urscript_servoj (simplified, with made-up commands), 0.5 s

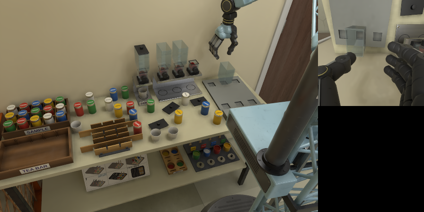R joints 31 55 46 91 -46 56 -63, 794 -20 243, -1 -1 -100, -6 100 -1, 65, tips 0 -45 176, 30 43 178, 0 43 178, -30 43 179. Torso joints 607. Base. Camera -402 600 962, 73 -15 -66, -19 -98 1
servoj([0.5350, 0.9552, 0.7973, 1.5808, -0.8017, 0.9698, -1.0938])
rq_move(147)
set_thumb([0.000, -0.045, 0.176])
set_index([0.030, 0.043, 0.178])
set_middle([0.000, 0.043, 0.178])
set_ring([-0.030, 0.043, 0.179])
set_torso([0.607])
set_base([0.000, 0.000, 0.0000])

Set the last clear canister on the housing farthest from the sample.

servoj([0.5785, 1.0212, 0.7437, 1.5636, -0.8366, 0.9018, -1.1455])
set_middle([0.000, 0.044, 0.178])
set_ring([-0.030, 0.042, 0.179])
set_base([0.000, 0.000, -0.0002])
